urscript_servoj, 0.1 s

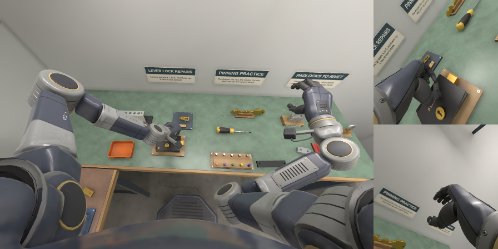R joints -37 18 89 123 50 -66 -53, 479 -358 355, 77 -4 -64, 64 -3 77, 50, tips 15 14 124, 21 79 126, 4 79 125, -12 80 122, -28 82 109. L joints 26 78 -142 92 5 -33 108, 454 84 36, 1 -1 -100, -89 46 -2, 0, tips 17 -36 106, 19 -54 108, 7 -45 63, -10 -43 56, -22 -41 52. Torso joints 772. Base. Head 3 58. Camera 102 4 738, 53 3 -85, 5 -100 0
servoj([-0.6519, 0.3076, 1.5526, 2.1544, 0.8643, -1.1605, -0.9285]) # right
rq_move(122) # right
set_thumb([0.015, 0.014, 0.124]) # right
set_index([0.021, 0.079, 0.126]) # right
set_middle([0.004, 0.079, 0.125]) # right
set_ring([-0.012, 0.080, 0.122]) # right
set_little([-0.028, 0.082, 0.109]) # right
servoj([0.4486, 1.3671, -2.4751, 1.5976, 0.0801, -0.5768, 1.8834]) # left
rq_move(255) # left
set_thumb([0.017, -0.036, 0.106]) # left
set_index([0.019, -0.054, 0.108]) # left
set_middle([0.007, -0.045, 0.063]) # left
set_ring([-0.010, -0.043, 0.056]) # left
set_little([-0.022, -0.041, 0.052]) # left
set_torso([0.772])
set_base([0.000, 0.000, 0.0000])
set_head([0.0545, 1.0121])

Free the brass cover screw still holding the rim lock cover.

servoj([-0.6568, 0.3037, 1.5576, 2.1499, 0.8685, -1.1550, -0.9318]) # right
set_index([0.021, 0.080, 0.126]) # right
set_little([-0.027, 0.082, 0.109]) # right
servoj([0.4813, 1.1516, -2.2581, 1.6037, 0.2495, -1.0325, 1.8862]) # left
set_thumb([0.019, -0.044, 0.102]) # left
set_index([0.021, -0.045, 0.102]) # left
set_middle([0.007, -0.045, 0.064]) # left
set_torso([0.773])
set_base([0.000, 0.000, -0.0001])
